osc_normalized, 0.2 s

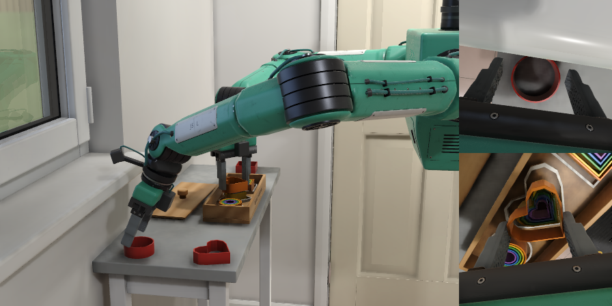R 568 13 63, 0 -1 -100, -70 -72 0, 61. L 713 348 46, 41 -1 -91, -1 -100 1, 75. Base. Camera 296 1447 484, 19 -96 -23, -98 -19 -1

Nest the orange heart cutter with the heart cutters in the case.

[0.003, -0.007, -0.001, 0.000, 0.000, 0.000, 0.04, -0.002, -0.008, 0.003, 0.000, 0.000, 0.000, -0.36, 0.000, 0.000, 0.000]
